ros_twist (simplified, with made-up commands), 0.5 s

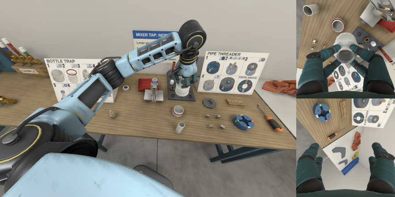R 536 -399 1191, 67 -23 -71, 74 17 65, 112, tips 19 -66 131, 19 66 131, -19 66 131, -19 -66 131. L 540 31 1114, 25 -11 -96, 61 79 7, 18, tips 20 16 129, 19 -18 130, -19 -16 130, -19 16 129. Base. Head 25 50. Camera 124 31 1436, 58 27 -77, 42 -91 0

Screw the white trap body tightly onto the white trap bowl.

right_twist: {linear: {x: 0.000, y: 0.000, z: 0.000}, angular: {x: 0.00, y: 0.00, z: 0.00}}
right_gripper: {position: 0.112}
right_thumb: {thumb_x: 0.000, thumb_y: 0.000, thumb_z: 0.000}
right_index: {index_x: 0.000, index_y: 0.000, index_z: 0.000}
right_middle: {middle_x: 0.000, middle_y: 0.000, middle_z: 0.000}
right_ring: {ring_x: 0.000, ring_y: 0.000, ring_z: 0.000}
left_twist: {linear: {x: 0.036, y: -0.029, z: -0.175}, angular: {x: 0.05, y: 0.45, z: 1.09}}
left_gripper: {position: 0.004}
left_thumb: {thumb_x: 0.000, thumb_y: 0.000, thumb_z: 0.000}
left_index: {index_x: 0.000, index_y: 0.000, index_z: 0.000}
left_middle: {middle_x: 0.000, middle_y: 0.000, middle_z: 0.000}
left_ring: {ring_x: 0.000, ring_y: 0.000, ring_z: 0.000}
cmd_vel: {linear: {x: 0.000, y: 0.000}, angular: {z: 0.000}}
head: {pan: 0.00, tilt: 0.00}
